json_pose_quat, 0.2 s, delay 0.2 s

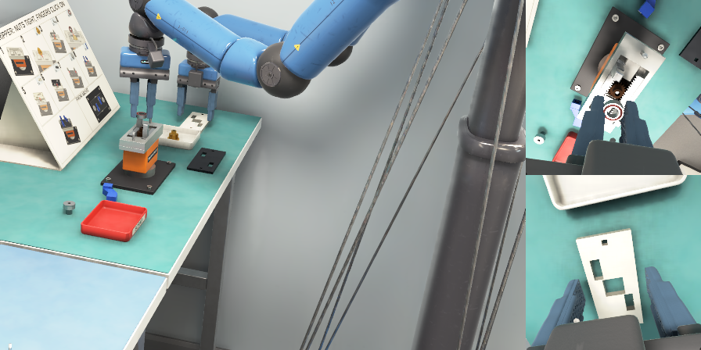R 531 -347 894, 0 0 -100, 100 0 0, 65. L 561 6 1006, 0 0 -100, -94 -33 0, 20. Base. Camera 120 1462 1541, 11 -91 -39, -98 -17 12
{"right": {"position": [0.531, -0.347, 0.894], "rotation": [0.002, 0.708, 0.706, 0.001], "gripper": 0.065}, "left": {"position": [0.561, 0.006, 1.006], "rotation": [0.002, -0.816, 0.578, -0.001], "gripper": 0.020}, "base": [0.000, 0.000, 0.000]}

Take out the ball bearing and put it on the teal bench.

{"right": {"position": [0.541, -0.265, 0.939], "rotation": [0.001, 0.707, 0.707, 0.000]}, "left": {"position": [0.590, 0.080, 1.010], "rotation": [0.001, -0.817, 0.577, 0.000], "gripper": 0.000}}
